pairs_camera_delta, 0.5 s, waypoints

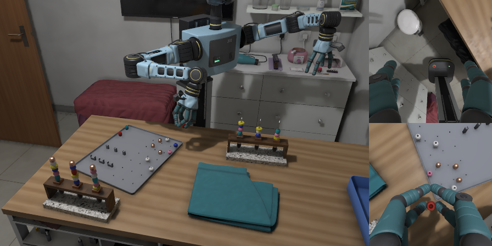R -14 5 1297, -31 91 27, -65 -41 64, 0, tips 19 -6 130, 19 7 130, -19 15 131, -19 -14 131. L 625 -256 1415, 1 85 52, -78 33 -53, 112, tips 19 66 131, 19 -66 131, -19 -66 131, -19 66 131. Base. Camera 1657, 0 -85 -52

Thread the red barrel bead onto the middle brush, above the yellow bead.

R: position x=+160 y=-40 z=-71 rotation rx=-1.2 ry=-22.8 rz=-16.0 thumb thumb_x=+0 thumb_y=+2 thumb_z=-1 index index_x=+0 index_y=-2 index_z=-1 middle middle_x=+0 middle_y=-5 middle_z=-1 ring ring_x=+0 ring_y=+5 ring_z=-2 | L: position x=+1 y=+0 z=+0 rotation rx=+0.0 ry=+0.0 rz=+0.1 | base forward=+0 left=+0 turn_left=+0.0
